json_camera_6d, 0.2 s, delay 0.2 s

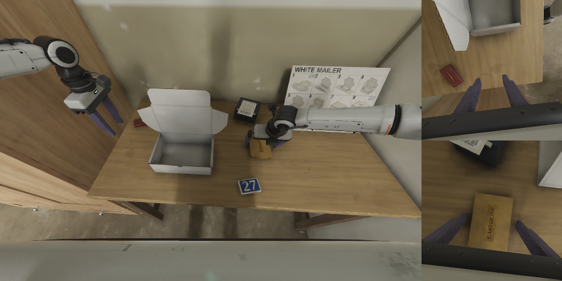R 236 18 670, 3 33 94, 100 8 -6, 128. L -371 -55 544, 0 61 80, -5 79 -61, 55. Base. Head 0 53. Camera 561, 0 -61 -80
{"right": {"position": [0.236, 0.018, 0.670], "rotation": [0.093, -0.940, 0.328, 0.995, 0.078, -0.058], "gripper": 0.128}, "left": {"position": [-0.371, -0.055, 0.544], "rotation": [0.999, 0.042, -0.027, -0.049, 0.794, -0.605], "gripper": 0.055}, "base": [0.000, 0.000, 0.000], "head": [0.002, 0.920]}

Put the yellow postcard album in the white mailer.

{"right": {"position": [0.235, 0.017, 0.670], "rotation": [0.093, -0.941, 0.326, 0.995, 0.079, -0.057], "gripper": 0.088}, "left": {"position": [-0.371, -0.055, 0.544], "rotation": [0.999, 0.042, -0.027, -0.050, 0.794, -0.605], "gripper": 0.055}, "base": [0.000, 0.000, 0.000], "head": [0.002, 0.919]}
